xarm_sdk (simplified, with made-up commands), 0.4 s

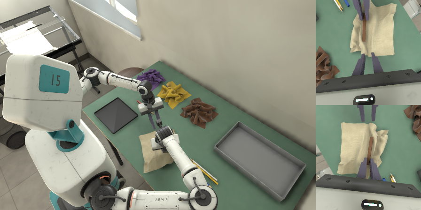R 406 -133 56, 15 19 -97, 83 -56 2, 13. L 473 11 64, -5 -29 -96, -92 39 -7, 24. Base. Camera 82 -532 1025, 40 52 -76, 74 -67 -7
right.set_servo_cartesian([405.9, -133.2, 55.8, 178.7, -13.9, 56.4])
right.set_gripper_position(83)
left.set_servo_cartesian([473.1, 10.7, 64.0, -175.7, -16.4, -114.3])
left.set_gripper_position(160)
base.move(0.0, 0.0, 0.0)

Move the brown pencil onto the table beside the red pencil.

right.set_servo_cartesian([405.9, -133.4, 55.7, 178.7, -14.0, 56.4])
right.set_gripper_position(71)
left.set_servo_cartesian([468.6, -27.8, 84.6, -178.8, -15.8, -121.0])
left.set_gripper_position(232)
base.move(-0.1, 0.0, 0.0)
